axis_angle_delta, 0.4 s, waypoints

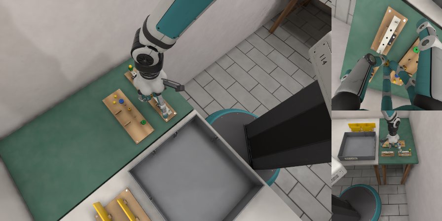R 591 -70 862, 0 0 -100, 97 25 0, 9, tips 0 -11 147, 90 -29 145, 7 10 147, -8 11 147, -90 -29 145. Camera 560 228 1458, -3 -37 -93, -100 -1 4

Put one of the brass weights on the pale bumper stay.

position: -1.4 -1.4 -0.4; rotation: 0.00 0.05 -1.00 8.6; gripper: 0.0; thumb: 0.0 0.8 -0.5; index: 0.0 0.0 0.0; middle: -0.4 -0.5 -0.3; ring: 0.4 -0.5 -0.3; little: 0.0 0.0 0.0
